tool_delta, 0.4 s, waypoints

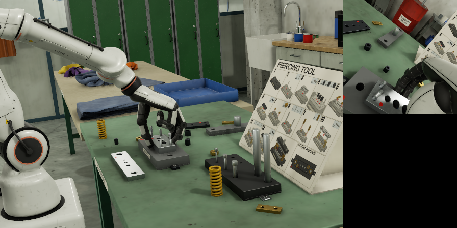R -67 417 1339, 0 100 0, 96 0 28, 49, tips 22 30 177, 34 100 178, 9 100 178, -15 61 79, -31 59 72. Base. Camera 469, -2 24 97, 100 9 0

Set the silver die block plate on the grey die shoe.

R500500498500500500506t499497500i500502500m500503500r500500500l501500500 B500500500
